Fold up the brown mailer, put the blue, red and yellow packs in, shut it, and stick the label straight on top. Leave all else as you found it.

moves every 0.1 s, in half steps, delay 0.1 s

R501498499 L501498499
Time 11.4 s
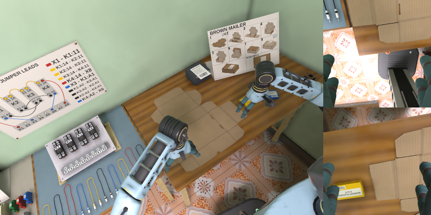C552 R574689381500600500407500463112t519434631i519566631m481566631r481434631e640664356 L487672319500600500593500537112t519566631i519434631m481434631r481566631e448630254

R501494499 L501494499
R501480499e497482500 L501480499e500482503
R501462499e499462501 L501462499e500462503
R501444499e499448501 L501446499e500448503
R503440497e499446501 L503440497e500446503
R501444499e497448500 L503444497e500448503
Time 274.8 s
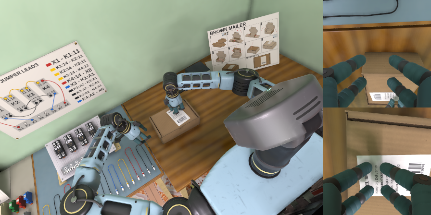C552 R482698398498600506555506416011t519486631i519512630m481514631r481487630e560647384 L442691359533593517454500589030t518523631i519477631m481477631r481523631e420632273

R500522497 L492434482489502517500
R504518498 L494448486492502514500
R503518500 L497470492
Ri500502501m500502501
Rt499500500
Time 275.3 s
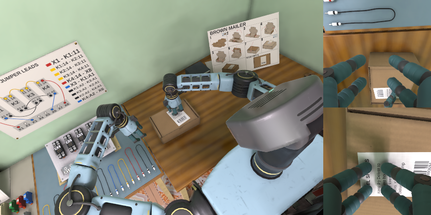C552 R481700398496600506555507417011t519485631i519513630m481513630r481485631e558648383 L440679355523597512455499589030t518523631i519477631m481477631r481523631e420626273

Ri500503502
R503506500m500503502
R504496496i500504502
R517492478
R531494458m500504502
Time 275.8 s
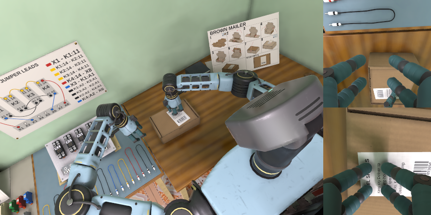C552 R481700397497600505555506417012t518485631i519514631m481514631r481485631e558648383 L440679356523597512455500589030t518523631i519477631m481477631r481523631e420626273

R532502456
R523512472i500499500m500500499
R511518488
R504520498m500499500
R501520501i500501500m500501500
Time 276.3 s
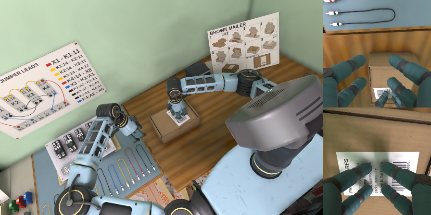C552 R485700391497600506555507417012t518485631i519513631m481513630r481485631e563650385 L440679355523597512455500589030t518523631i519477631m481477631r481523631e420626273

Rm500502501
Rt501500500i500502501
R501516501 L500500503
R501506501i500502502m500503502
R504494498i500503502
R516490479
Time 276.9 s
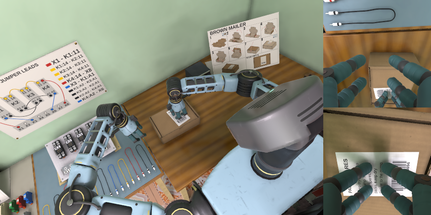C552 R485700391497600506555506417012t519486631i519513630m481513630r481485631e563650385 L440679355523597512455500589030t518523631i519477631m481477631r481523631e420626273

R529492459m500503502
R531502458i500501500m500501500
R521514471i500499500m500499500
R511520488i500499499m500499499
R503520497
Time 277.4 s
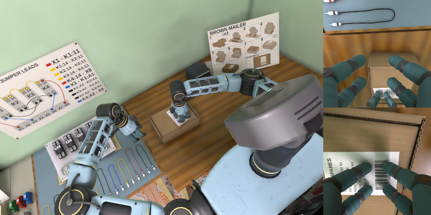C552 R489700385497600506555507417014t519486631i519515632m481515631r481485631e567651386 L440679355523597512455500589030t518523631i519477631m481477631r481523631e420626273

R501520501
hold
Rm500503501
R501516501t499499500i500503502m500503502
R501504501m500504502
R501494501
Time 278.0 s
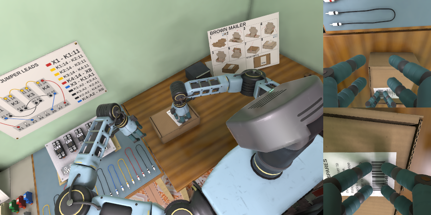C552 R489700385497600506555507417011t519486631i519513630m481513630r481486631e567651386 L440679355523597512455500589030t518523631i519477631m481477631r481523631e420626273

R501490501
Ri500503502m500504502
Ri500501501m500501501
Ri500499500m500499500
Rm500498499
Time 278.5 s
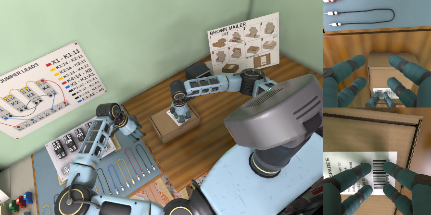C552 R489699385497600506555506417015t518485631i519516632m481517632r481485631e567650386 L440679356523597512455500589030t518523631i519477631m481477631r481523631e420626273

Ri500499499
Ri500499499
R503500500
R506500503 L506498500
hold
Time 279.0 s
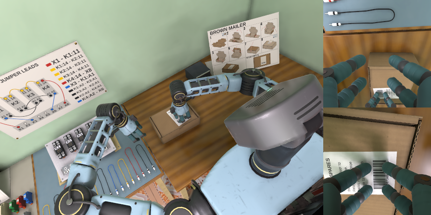C552 R489699385497600506555506417014t518485631i519514631m481515631r481485631e567650386 L440679356523597512455500589030t518523631i519477631m481477631r481523631e420626273

hold
R503498500 L504500501
hold
hold
R503476500t501492500i500509500m500509500r500491500
R508454500499500501500t501485500i500516500m500516500r500484500
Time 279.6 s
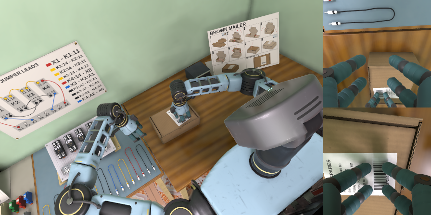C552 R489699386497600506555506417013t518485631i519514631m481515631r481485631e568650386 L441679356523597512455500589030t518523631i519477631m481477631r481523631e420626273

R530434506496502504500 L503498497
R556430513493504507500
R582438523489508509500
R599450528488508510500
R607460531486510512500
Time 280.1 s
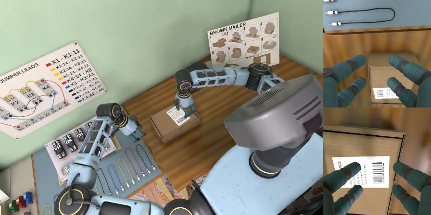C552 R497687388493600503553506415044t519470631i519530631m481530631r481470631e576647389 L440679356523597512455500589030t518523631i519477631m481477631r481523631e420626273

R609462529486508512500
R602466528488508510500
R593468526489508509500
R576474521490508507500
R560480514492506506500
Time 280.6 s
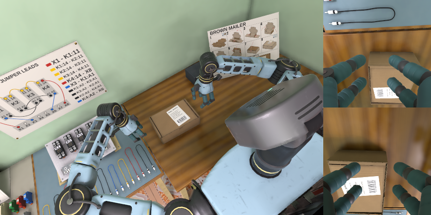C552 R518679394484599495547503412044t519470631i519530631m481531631r481469631e600646390 L441679356523597512455500589030t518523631i519477631m481477631r481523631e420626273

R537488510
R519494503
hold
R501500499499500499500
hold
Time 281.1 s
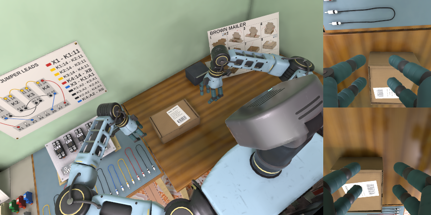C552 R526677396481598491545501411044t519470631i519530631m481531631r481469631e608645388 L441679356523597512455500589030t518523631i519477631m481477631r481523631e420626273

hold
hold
hold
hold
hold
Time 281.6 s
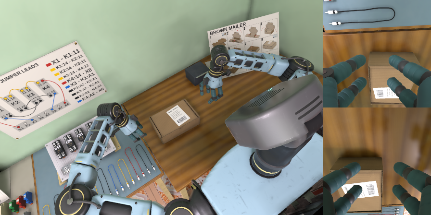C552 R526677396482598491545500411044t519470631i519530631m481531631r481469631e608645389 L441679356523597512455500589030t518523631i519477631m481477631r481523631e420626273

hold
hold
hold
hold
hold
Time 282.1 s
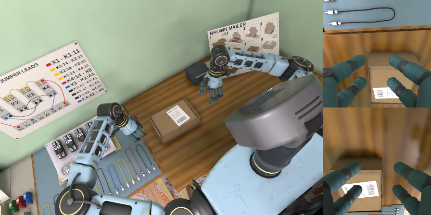C552 R526677396482598491545500411044t519470631i519530631m481531631r481469631e608645389 L441679356523597512455500589030t518523631i519477631m481477631r481523631e420626273

done
